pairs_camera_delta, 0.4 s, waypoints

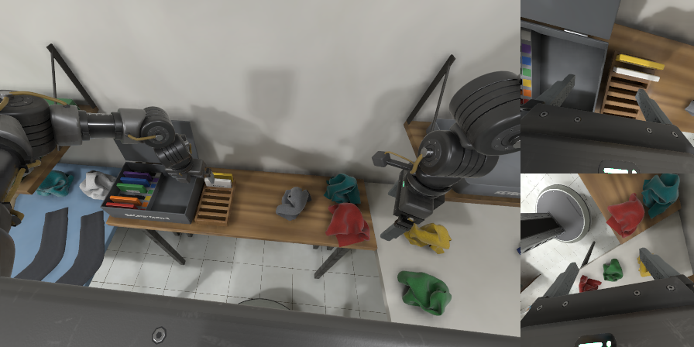R 302 91 520, 0 58 82, 44 -73 52, 110. L -228 17 793, 3 38 93, 100 8 -6, 110. Base. Head 6 54. Camera 778, 0 -58 -81

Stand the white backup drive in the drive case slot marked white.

R: position x=+0 y=+0 z=+0 rotation rx=-0.3 ry=-0.2 rz=-0.2 | L: position x=+64 y=-7 z=+26 rotation rx=+0.7 ry=+0.2 rz=+0.2 | base forward=+0 left=+0 turn_left=+0.0
